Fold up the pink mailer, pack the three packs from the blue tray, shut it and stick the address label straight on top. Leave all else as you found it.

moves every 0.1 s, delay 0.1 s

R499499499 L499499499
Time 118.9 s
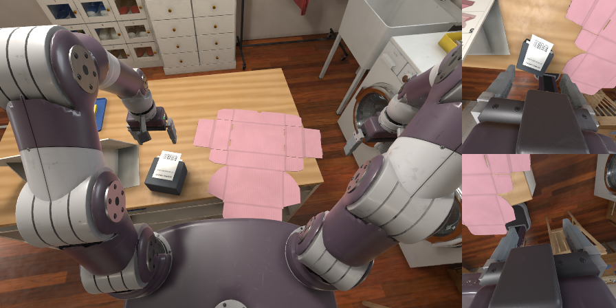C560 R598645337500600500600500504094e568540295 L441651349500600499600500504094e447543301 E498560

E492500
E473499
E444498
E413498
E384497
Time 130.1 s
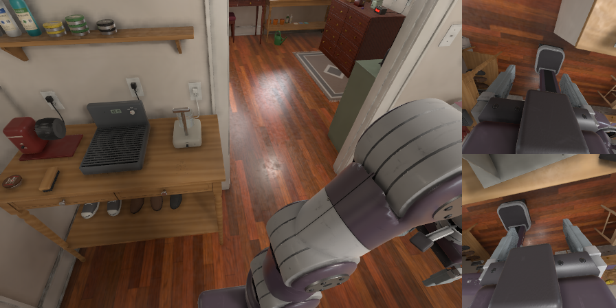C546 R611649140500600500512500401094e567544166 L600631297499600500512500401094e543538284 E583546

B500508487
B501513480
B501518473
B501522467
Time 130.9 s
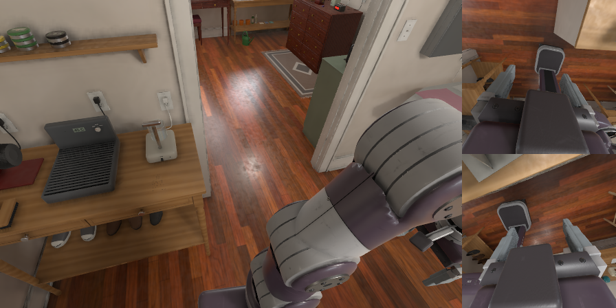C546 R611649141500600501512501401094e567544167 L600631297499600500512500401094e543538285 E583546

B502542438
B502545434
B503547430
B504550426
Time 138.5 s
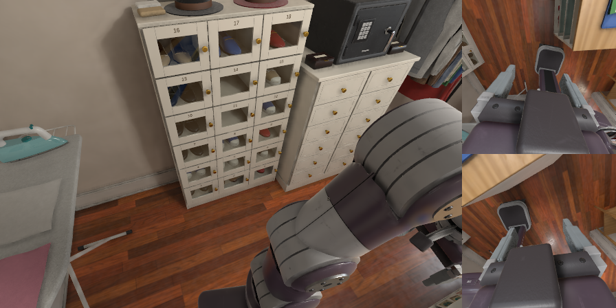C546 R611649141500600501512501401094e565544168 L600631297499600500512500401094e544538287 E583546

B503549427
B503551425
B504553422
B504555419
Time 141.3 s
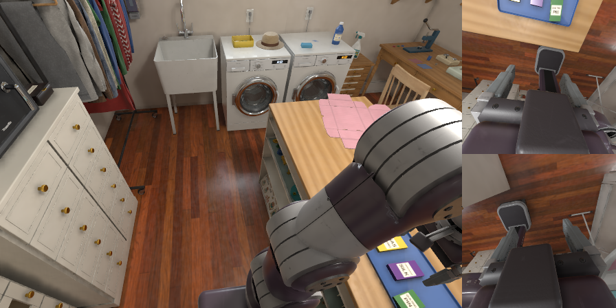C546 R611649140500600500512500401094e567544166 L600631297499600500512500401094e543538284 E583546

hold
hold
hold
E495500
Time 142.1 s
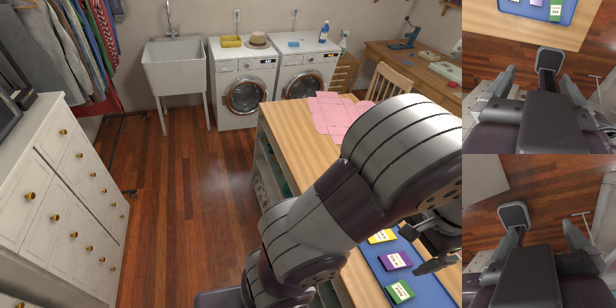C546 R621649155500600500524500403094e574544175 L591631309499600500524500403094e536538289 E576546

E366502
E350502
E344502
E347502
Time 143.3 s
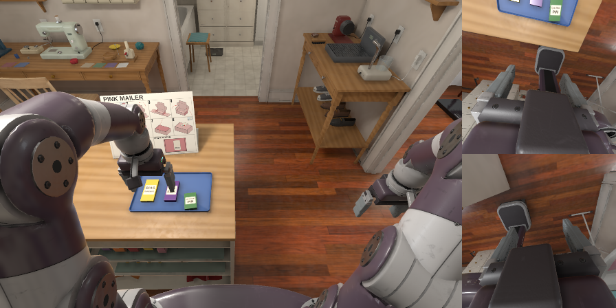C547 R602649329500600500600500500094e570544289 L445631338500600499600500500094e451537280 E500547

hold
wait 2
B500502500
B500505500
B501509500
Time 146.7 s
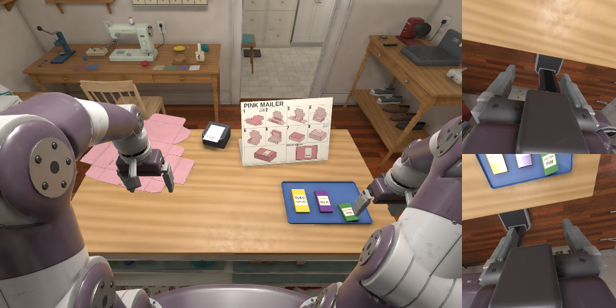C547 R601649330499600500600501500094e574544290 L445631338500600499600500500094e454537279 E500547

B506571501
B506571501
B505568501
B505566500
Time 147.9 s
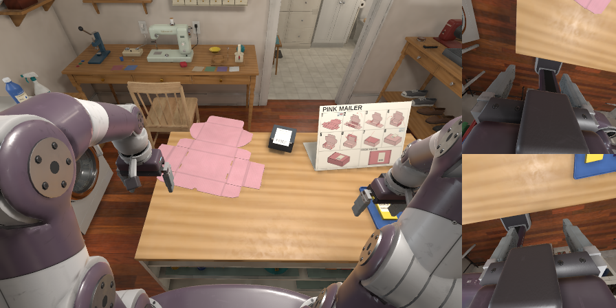C547 R602648330500600500600500500094e571544290 L445631338500600499600500500094e451537279 E500547

B503539501
B503535500
B503531500
B502527500
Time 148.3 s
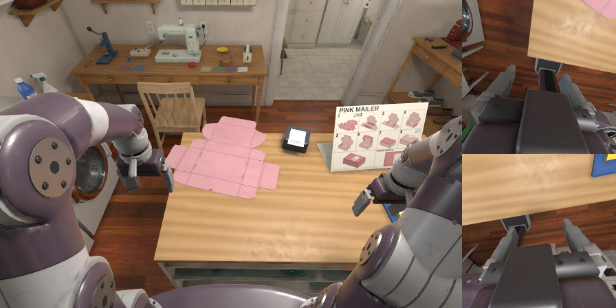C547 R602648330500600500600500500094e571544290 L445631338500600499600500500094e451537279 E500547

B502522500
B501518500
B501514501
B501510500
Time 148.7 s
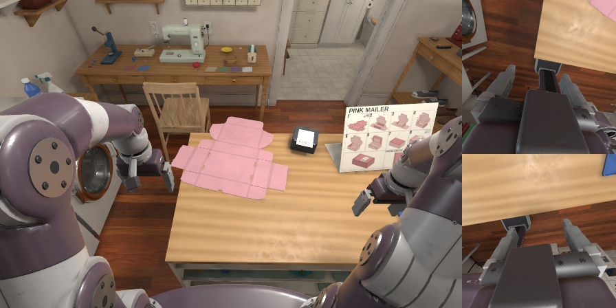C547 R602648330500600500600500500094e571544290 L445631338500600499600500500094e451537279 E500547

hold
hold
hold
hold
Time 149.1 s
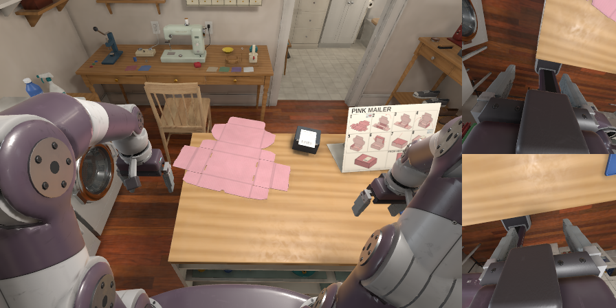C547 R601649330500600500600500500094e570544290 L445631338500600499600500500094e450537279 E500547

hold
hold
R480495511503502500500 L499500514503502499500
R462492523505504500500 L501501529505504499500
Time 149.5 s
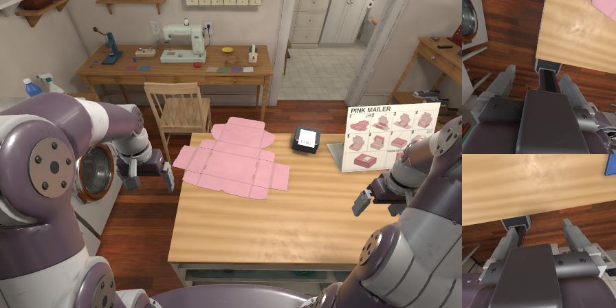C547 R598648332499600501600501499094e568543290 L445631341500600501600500499094e450538281 E500547

R455490528506504499500 L501502535505504498500
R455490529506504500500 L500501536506504498500
R455490529506504501500 L501501536507505498500
R456490528507504501500 L502501535507505498500
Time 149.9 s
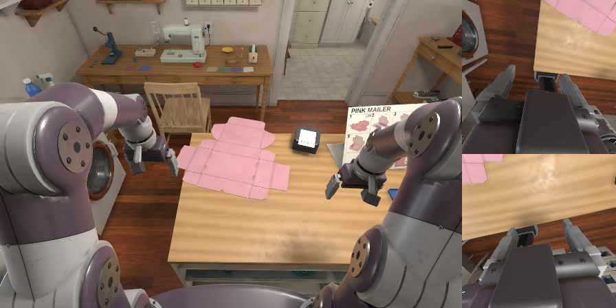C547 R580644344501600509600500492094e559541290 L446632356503600509600498492094e450541290 E500547

R456490527507504501500 L502500534507504499500
R456490527507504501500 L502500534507504499500
R455490528507504501500 L502501535507505498500
R455490529506504501500 L501501536506505498500
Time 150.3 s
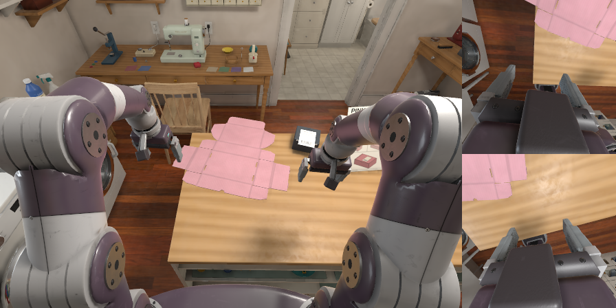C547 R560641356502598518599500486094e551541292 L446633372506598517599497485094e449545300 E500547

R456490529506504500500 L501500536506504498500
R455490528507504500500 L502501535507504498500
R455491527507504501500 L502501534507504498500
R456490527507504501500 L502500534507505499500
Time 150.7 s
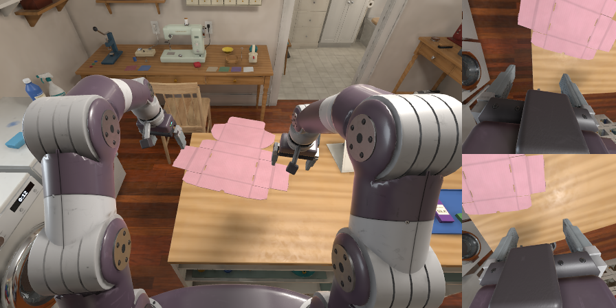C547 R541637369504596526598501480094e544542295 L447633387510596525598496478094e448552309 E500547

R456490528507504501500 L502500535507505499500
R459490527507503501500 L502500533507504498500
R474494516 L502500520
R490497505 L501499506502501500500
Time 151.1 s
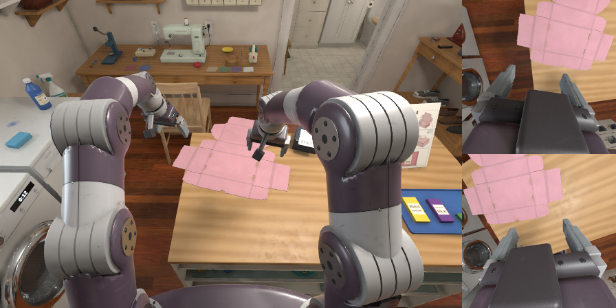C547 R526634379506594533597503475094e537546299 L448634400513594531596496473094e448558316 E500547

L501498499
hold
hold
R500500500500501500500
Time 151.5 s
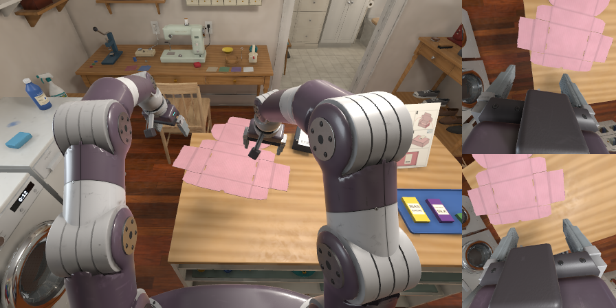C547 R525633379505594534597504476094e537546300 L447634400513594532596496472094e447558316 E500547

L501500500
L501500500
hold
hold
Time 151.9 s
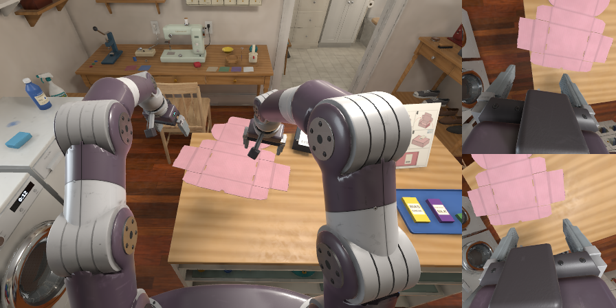C547 R525634379505594534597504475094e537546300 L448634401513594532596496472094e447558316 E500547

hold
hold
R501500499 L501500499
R501504499e500505501 L501503499e500506501
R500509499e500510501 L500509499e500511501
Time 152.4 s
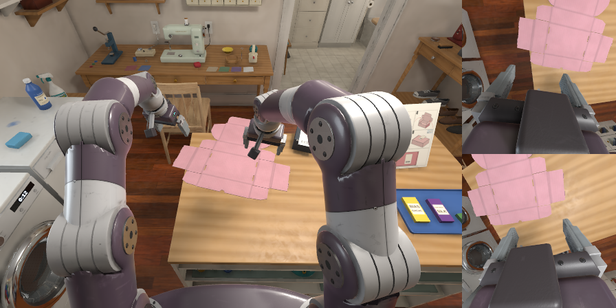C547 R525634379505594534597504475094e537546300 L448634401513594532596496472094e447558316 E500547

R500514499e500516501 L500514499e500516501
R500518499e500519501 L500518499e500519501
R501523499e500521502 L501523499e500522502
R501522499e500521502 L501522499e500521502
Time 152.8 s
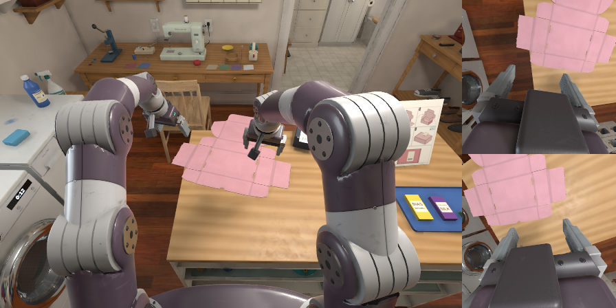C547 R525634379505594534597504475094e537547301 L448635401513594532596496472094e447560317 E500547

R501520498e500520501 L500519499e500521501
R500518498e500519501 L500517499e500520500
R500518499e500519501 L500518498e500520501
R500518499e500519501 L501518498e500520501
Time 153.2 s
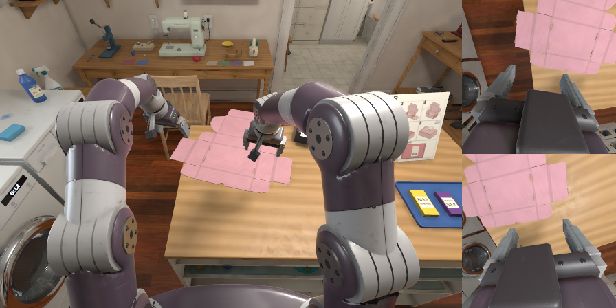C547 R525635379505594534597504475094e537546301 L448636401513594532596496472094e447559317 E500547

R501517499e500519501 L501517499e500520501
R501517499e500519500 L500517499e500519501
R500517499e500519500 L500517499e500519501
R500517499e500519501 L500517499e500520501
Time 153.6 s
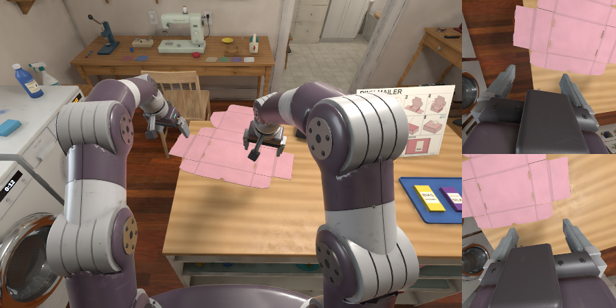C547 R525635379505594534597504475094e537547301 L448636401513594532596496472094e447560317 E500547

R500517499e500519501 L501517499e500520501
R501519498e500520501 L501518499e500520501
R501519499e500520501 L500518499e500520501
R500517499e500519501 L500517499e500520501
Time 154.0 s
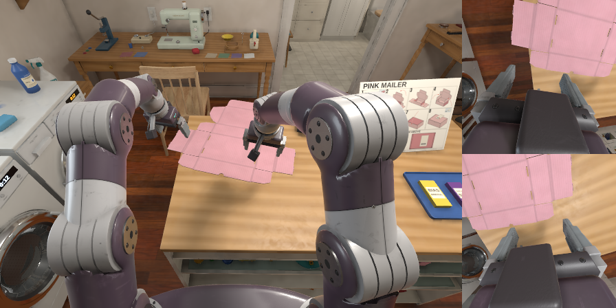C547 R525636379505594534597504475094e537547301 L448636401513594532596496472094e447560317 E500547

R500517499e500519501 L500518499e500520501
R500518499e500519501 L501518498e500520501
R501518499e500519501 L501518498e500520501
R501517499e500519500 L500517499e500519501
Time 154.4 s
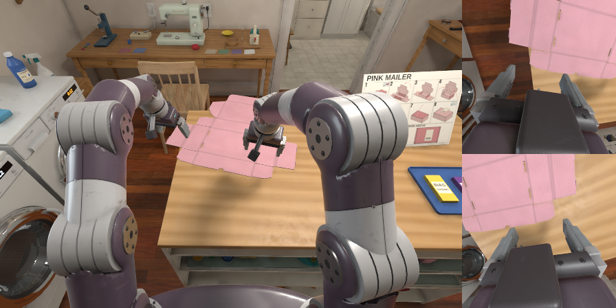C547 R525635379505594534597504475094e537547301 L448636401513594532596496472094e447560317 E500547

R500517499e500519500 L500517499e500519501
R500518499e500519501 L500517499e500520501
R500518499e500519501 L501516499e500520501
R501515499e500519500 L501515499e500519500
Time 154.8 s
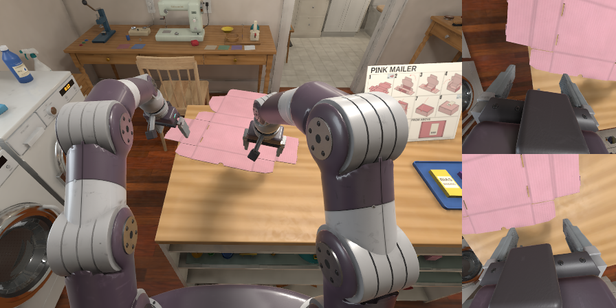C547 R525635379505594534597504475094e537546301 L448636401513594532596496472094e447559317 E500547

R501511499e501518498 L500512499e500518500
R500507499e500512499 L500507499e500512500
R500502499
hold
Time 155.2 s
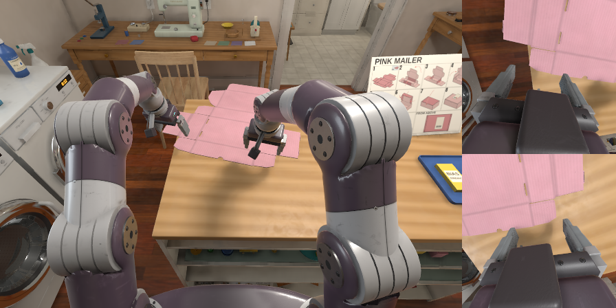C547 R525633379505594534597504475094e537546300 L448634401513594532596496472094e447558316 E500547

hold
hold
hold
R507516508 L505517508
R513533516501499500500 L510534517500499500500
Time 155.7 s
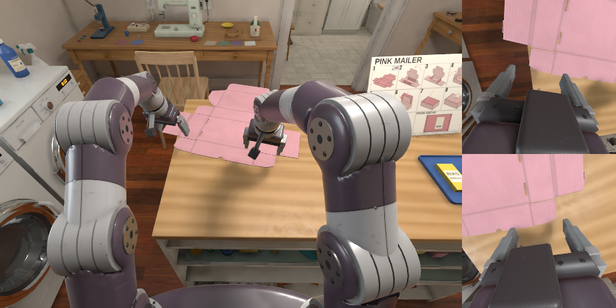C547 R526634380505594534597504475094e537547303 L448635402513594532596496472094e448561319 E500547

R513543517 L511543518
R509542513 L508543512
R504531505 L505531504
R500518500 L502518500
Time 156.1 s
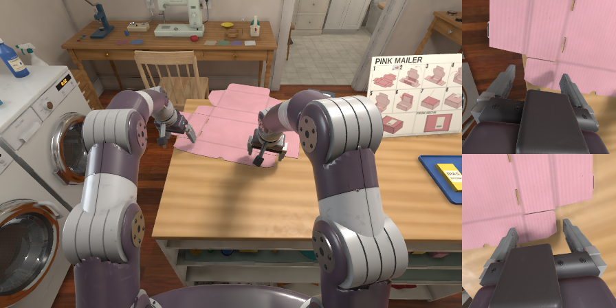C547 R530650385505594534597504475094e537554311 L451651407513594531596496473094e449570325 E500547

R499508498 L501507498
hold
hold
hold
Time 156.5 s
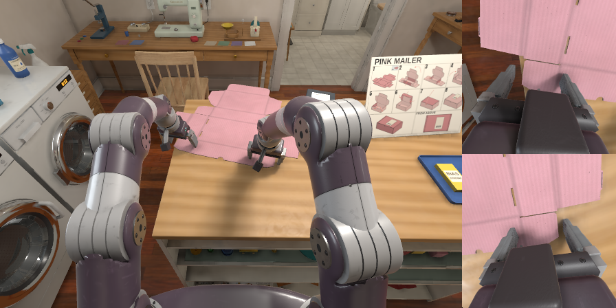C547 R530655387506594535597503476094e537556314 L452655408513594532596496473094e449572327 E500547

R497503499 L501501499500501498500
R494503500 L501500498500501497500
R490503501 L502500498500501498500
R487503502 L503499498
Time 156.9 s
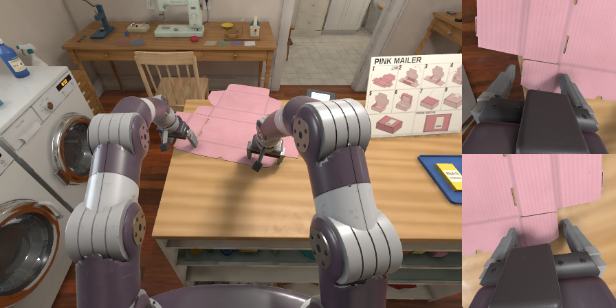C547 R529655387506594535597503476094e536557314 L452655408516593532596493472094e448572327 E500547

R486503503 L503499498
R487503503 L503499499
R491503502
hold
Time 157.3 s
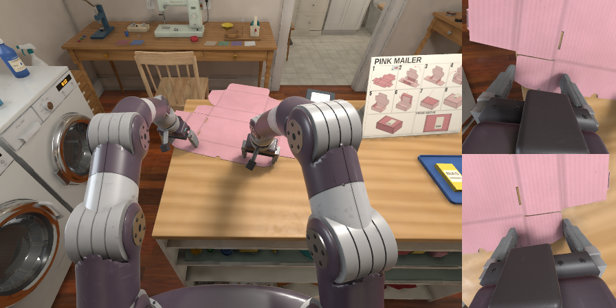C547 R525655388506594534597503475094e534558314 L453655408516593532596494472094e448571326 E500547

hold
hold
R495501501500501501500 L506500500499501500500
R495499500500502501500 L508499502499501502500
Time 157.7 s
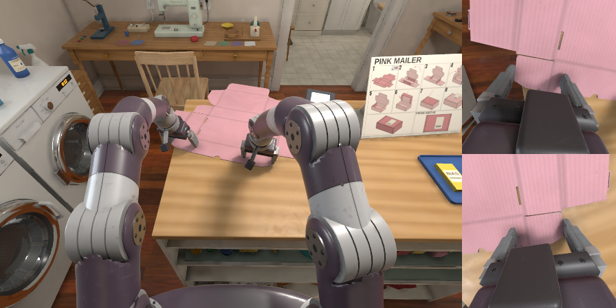C547 R525655388506594534597503475094e534558315 L453655408514594532596496471094e449572327 E500547

R495497500 L508497501
R495495501 L508495499
R494490501 L508491497
R493484502 L509487496
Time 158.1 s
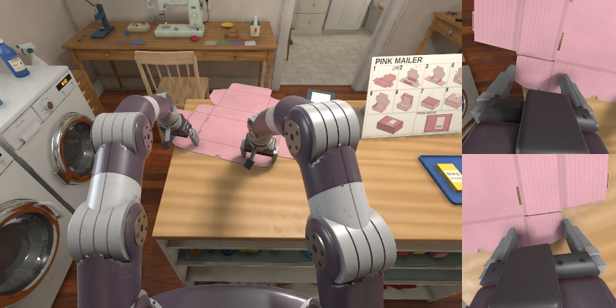C547 R525653387508594533596501473094e533557313 L453653409512594532596498471094e450571326 E500547

R490481503 L511484495
R492481501 L508480497
R492481501 L509480497
R492483502 L508483497
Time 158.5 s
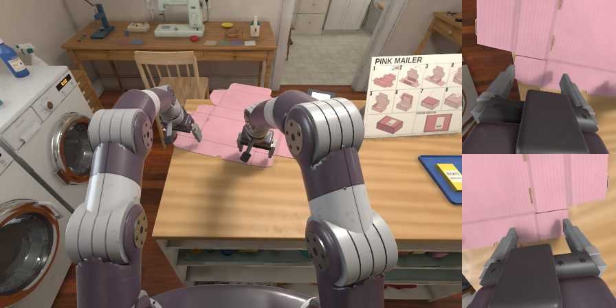C547 R521646388506594534596503474094e533555312 L457647408513594532596496471094e451568324 E500547

R501488500 L500488499
R511494496 L491494502
R518505494 L483505504
R521514493 L479513505
